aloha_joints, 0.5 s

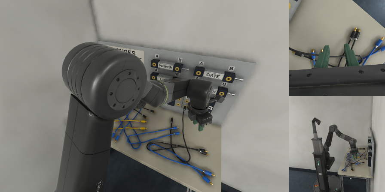R joints 105 36 73 -9 58 36, -186 -545 943, -18 -17 -97, -67 74 -1, 32. Torso joints 361. Base. Head -63 37. Camera -132 -80 1417, 36 -71 -60, -89 -45 0
[1.838, 0.633, 1.276, -0.150, 1.019, 0.632, 0.30, 0.361, 0.000, 0.000, 0.000, -1.101, 0.647]

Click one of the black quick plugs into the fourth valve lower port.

[1.935, 0.704, 1.322, -0.136, 1.032, 1.007, 0.30, 0.361, 0.000, 0.000, 0.000, -1.098, 0.648]
